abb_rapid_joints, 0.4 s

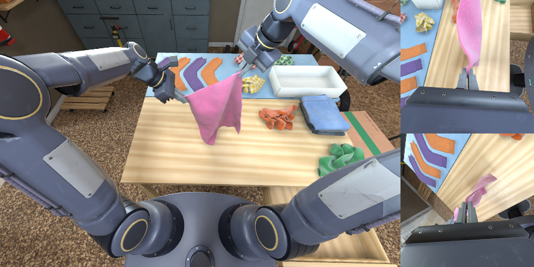R joints -9 16 14 79 -13 73 63, 501 -118 1196, 26 28 -93, -62 -69 -38, 3. L joints -23 21 -19 97 26 56 -97, 482 80 1083, 13 -57 -81, -99 -7 -11, 3. Torso joints 528. Base. Camera 42 2 1528, 54 2 -84, 3 -100 0
T_ROB_R: MoveAbsJ [-8.8,16.2,13.7,79.1,-13.0,72.7,63.5], vmax, fine, tool0;
T_ROB_R: g_MoveTo 3.0;
T_ROB_L: MoveAbsJ [-23.5,21.0,-19.5,96.7,25.8,56.5,-96.9], vmax, fine, tool0;
T_ROB_L: g_MoveTo 2.7;
Set_torso [527.7];
Set_base [0.0,0.0,0.0];

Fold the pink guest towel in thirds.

T_ROB_R: MoveAbsJ [-9.4,18.3,11.4,76.8,-10.6,74.0,75.7], vmax, fine, tool0;
T_ROB_R: g_MoveTo 0.0;
T_ROB_L: MoveAbsJ [-26.8,20.9,-21.4,90.5,18.2,61.5,-90.5], vmax, fine, tool0;
T_ROB_L: g_MoveTo 0.2;
Set_base [0.1,0.0,0.0];
